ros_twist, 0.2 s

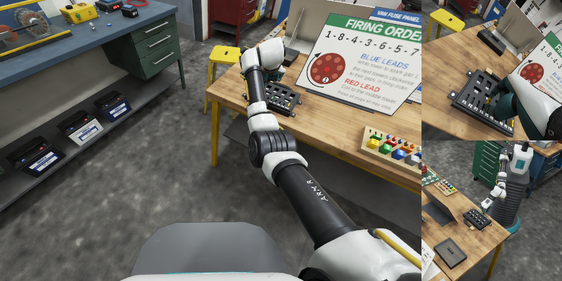R 717 -251 88, 3 -2 -100, 81 -58 3, 6, tips 16 33 124, 15 61 125, 7 45 63, -10 43 56, -22 42 51. Base. Camera 103 -4 530, 59 -1 -81, -1 -100 0

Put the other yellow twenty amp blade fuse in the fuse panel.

twist: {linear: {x: 0.014, y: 0.023, z: -0.060}, angular: {x: 0.00, y: 0.00, z: 0.00}}
gripper: {position: 0.000}
thumb: {thumb_x: 0.000, thumb_y: 0.025, thumb_z: -0.010}
index: {index_x: 0.005, index_y: -0.021, index_z: -0.015}
middle: {middle_x: 0.000, middle_y: 0.000, middle_z: 0.000}
ring: {ring_x: 0.000, ring_y: 0.000, ring_z: 0.000}
little: {little_x: 0.000, little_y: 0.000, little_z: 0.000}
cmd_vel: {linear: {x: 0.000, y: 0.000}, angular: {z: 0.00}}
